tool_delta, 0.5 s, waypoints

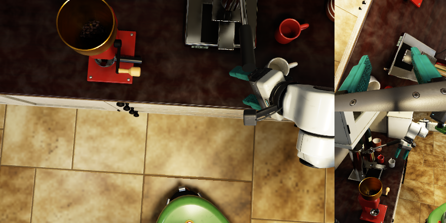R 173 754 120, -41 85 32, -48 -50 73, 71. Camera 1891, 0 100 8, 100 0 0

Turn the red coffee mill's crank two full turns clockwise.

R579518565462510507491
